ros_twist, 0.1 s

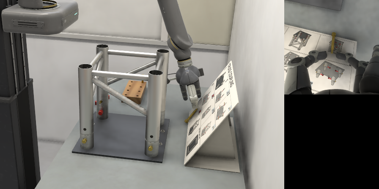R 663 124 79, 31 -14 -94, -9 98 -18, 24, tips 0 -25 158, 30 124 157, 0 22 160, -30 122 159. Base. Camera 629 -1359 775, -12 91 -41, 99 15 4

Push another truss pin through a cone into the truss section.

twist: {linear: {x: -0.016, y: -0.012, z: -0.054}, angular: {x: 0.00, y: 0.00, z: 0.00}}
gripper: {position: 0.023}
thumb: {thumb_x: 0.000, thumb_y: 0.000, thumb_z: 0.000}
index: {index_x: 0.000, index_y: 0.000, index_z: 0.000}
middle: {middle_x: 0.000, middle_y: -0.013, middle_z: -0.002}
ring: {ring_x: 0.000, ring_y: 0.000, ring_z: 0.000}
cmd_vel: {linear: {x: 0.000, y: 0.000}, angular: {z: 0.00}}
